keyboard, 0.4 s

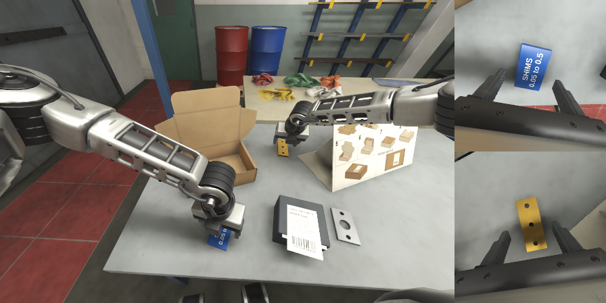R 251 427 503, 10 90 41, 97 0 -22, 74. L -19 432 153, 0 100 0, 95 0 -30, 84. Base. Head -8 44. Camera 478, 0 69 72, 100 0 0

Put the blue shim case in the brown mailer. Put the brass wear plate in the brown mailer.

R> d2 f28 w5 q1 x49 L> d2 f28 w3 x49
